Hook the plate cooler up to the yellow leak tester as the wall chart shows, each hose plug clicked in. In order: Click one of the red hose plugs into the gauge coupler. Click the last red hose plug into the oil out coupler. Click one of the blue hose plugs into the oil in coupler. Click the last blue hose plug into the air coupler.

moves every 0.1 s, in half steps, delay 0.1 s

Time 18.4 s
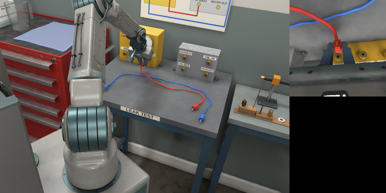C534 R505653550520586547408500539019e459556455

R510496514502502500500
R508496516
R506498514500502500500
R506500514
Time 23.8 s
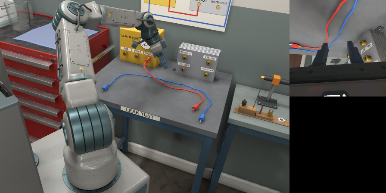C534 R531638520551586499502500600042e441570459

R536500462500538500500e520528518
R536502464500538500500
R536502462500538500500
R536502462498538500500
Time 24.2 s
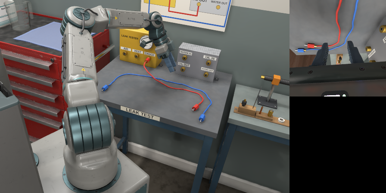C534 R539638511548586485531500595042e446575462

R536502464498538500500
R536504466500538500500
R536506464500538500500
R534506464500538500500
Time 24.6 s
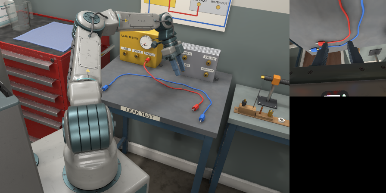C534 R547639504542586471557500582042e454579465

R534506466500538502500
R534506468500538502500
R534508468498538500500
R532508470498538500500e554526508
